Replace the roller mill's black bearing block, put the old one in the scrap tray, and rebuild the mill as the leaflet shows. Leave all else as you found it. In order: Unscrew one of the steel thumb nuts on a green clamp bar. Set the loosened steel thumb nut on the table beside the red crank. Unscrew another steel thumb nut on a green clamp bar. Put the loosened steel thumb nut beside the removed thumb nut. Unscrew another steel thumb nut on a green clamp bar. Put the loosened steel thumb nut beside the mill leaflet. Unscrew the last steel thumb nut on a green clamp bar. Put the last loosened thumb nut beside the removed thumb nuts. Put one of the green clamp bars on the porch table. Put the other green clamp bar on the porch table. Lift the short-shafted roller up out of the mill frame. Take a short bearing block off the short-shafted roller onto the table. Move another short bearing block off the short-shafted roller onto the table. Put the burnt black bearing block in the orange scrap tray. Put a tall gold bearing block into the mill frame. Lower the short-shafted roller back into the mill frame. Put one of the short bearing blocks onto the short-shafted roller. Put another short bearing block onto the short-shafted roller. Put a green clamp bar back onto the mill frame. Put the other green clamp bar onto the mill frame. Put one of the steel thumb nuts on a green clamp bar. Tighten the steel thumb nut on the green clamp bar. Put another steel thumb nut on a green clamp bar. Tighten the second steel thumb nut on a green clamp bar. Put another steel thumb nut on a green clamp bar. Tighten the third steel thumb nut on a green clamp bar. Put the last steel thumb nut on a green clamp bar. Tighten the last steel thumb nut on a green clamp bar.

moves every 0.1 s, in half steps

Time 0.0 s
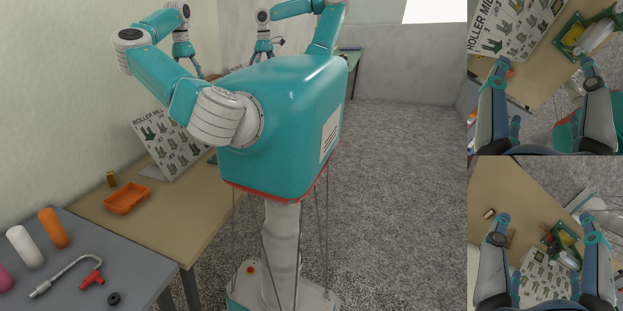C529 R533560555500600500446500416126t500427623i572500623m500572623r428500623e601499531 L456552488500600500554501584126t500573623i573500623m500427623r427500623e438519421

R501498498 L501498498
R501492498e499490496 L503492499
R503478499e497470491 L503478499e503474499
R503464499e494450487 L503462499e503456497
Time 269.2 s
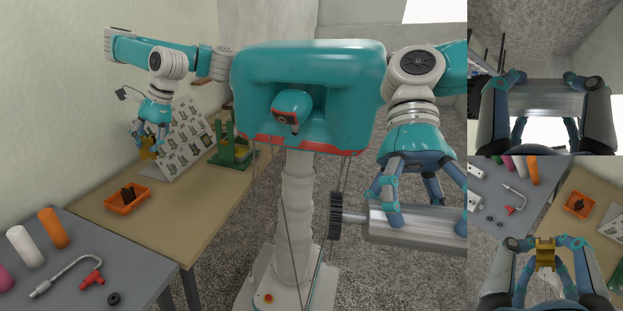C529 R440574398458591499562530573031t500478623i524500623m500523623r477500622e417518455 L555562307478565428583552522073t500544623i545500623m500458623r457500623e638514341

Rm502471483 Lt501479496m510533489 B483500481
R503494509m502471483 Lt501479496m510533489 B471501467
Rm502471483 L503486516t501479496m510533489 B460500454
Rm502471483 Lt501479496m510533489 B451500444
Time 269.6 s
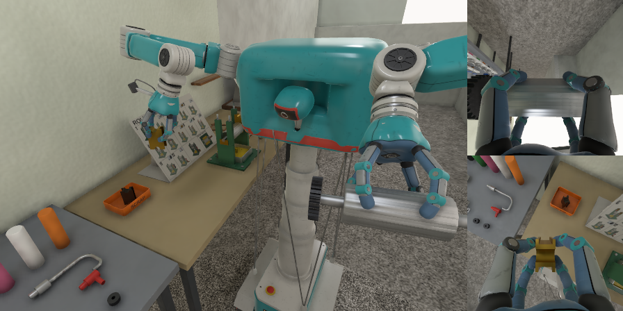C529 R443574417458591502567530568031t500478623i524500623m500523623r477500622e424518475 L550562318473565429584552516073t500544623i545500623m500458623r457500623e636514344

R503496505m502471483 L501492504t501479495m510533489 B443500431
Rm502471483 L499494504t501479495m510533489 B438499421
Rm502471483 Lt501479496m510533489 B435499413
R503494505m502471483 Lt501479496m510533489 B435498405
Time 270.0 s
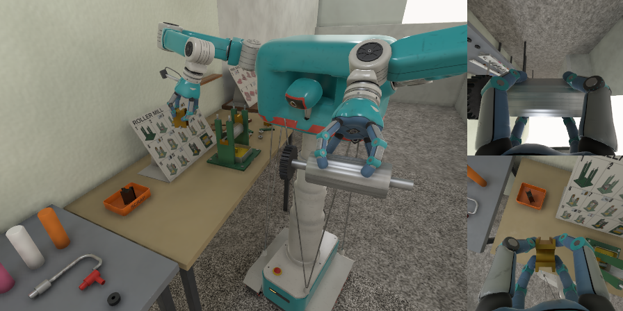C529 R454574457459591509577530556031t500478623i524500623m500523623r477500622e445518517 L544562341462565435586552502073t500544623i545500623m500458623r457500623e632514354

Rm502471483 L503492505t501479496m510533489 B438497406
Rm502471483 Lt501479496m510533489 B444496410
Rm502471483 Lt501479496m510533489 B451495415
Rm502471483 Lt501479496m510533489 B461493425
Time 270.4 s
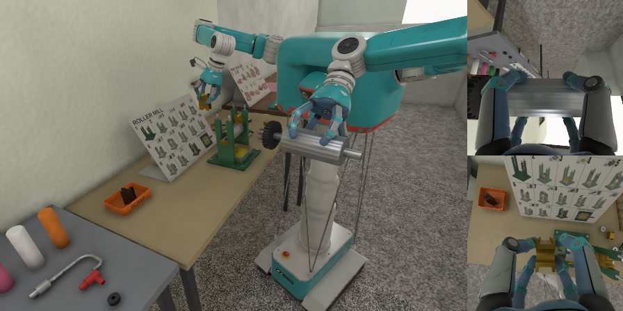C529 R469574492461591515585530543031t500478623i524500623m500523623r477500622e472518556 L539562363452565442585552488073t500544623i545500623m500458623r457500623e627514362

Rm502471483 Lt501479496m510533489 B472492438
Rm502471483 L501496498t501479495m510533489 B484491451
R499498496m502471483 Lt501479495m510533489
Rm502471483 L500494500t501479496m510533489
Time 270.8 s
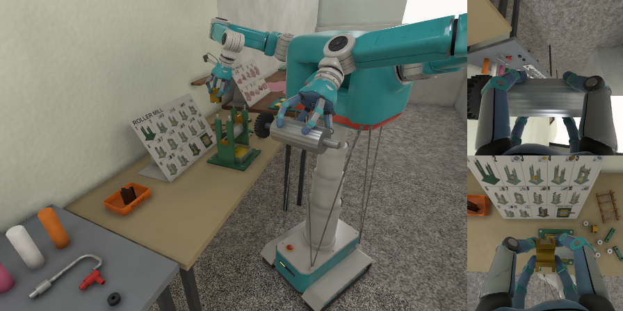C529 R478574513462591519590530533031t500478623i524500623m500523623r477500622e485518573 L533562377445565448583552478073t500544623i545500623m500458623r457500623e620514364

R499498497m502471483 Lt501479496m510533489
R507494498m502471483 L511492499t501479496m510533489
Rm503471483 Lt501479496m510533489
Rm503471483 Lt501479496m510533489
